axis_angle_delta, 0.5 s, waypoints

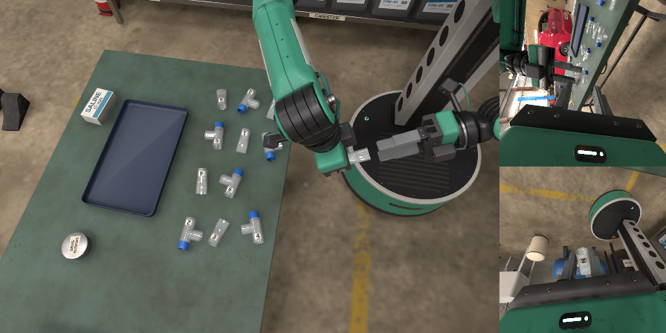R 515 -423 131, -14 46 -88, -95 -31 0, 23. L 488 -346 144, 29 -89 -34, -11 33 -94, 41. Camera 831 -527 732, -40 -12 -91, -19 98 -4

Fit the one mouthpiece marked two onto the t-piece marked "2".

right position: 0.1 0.0 0.0; rotation: 0.66 0.72 -0.19 0.2; gripper: 0.0
left position: 1.6 -3.9 -0.2; rotation: 0.92 0.21 0.33 1.6
